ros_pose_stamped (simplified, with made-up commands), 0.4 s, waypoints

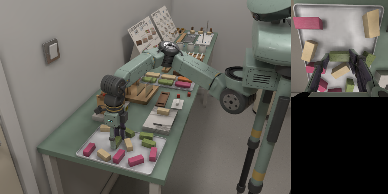R 662 228 31, 1 0 -100, -1 -100 0, 54. Base. Camera 287 972 694, 28 -83 -49, -95 -32 0
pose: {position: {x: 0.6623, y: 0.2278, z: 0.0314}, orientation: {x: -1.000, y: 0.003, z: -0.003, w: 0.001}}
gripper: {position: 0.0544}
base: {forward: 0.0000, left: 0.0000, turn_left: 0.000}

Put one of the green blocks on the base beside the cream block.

pose: {position: {x: 0.6415, y: 0.1896, z: 0.0708}, orientation: {x: -0.991, y: -0.136, z: -0.002, w: 0.000}}
gripper: {position: 0.0534}
base: {forward: 0.0000, left: -0.0002, turn_left: 0.000}
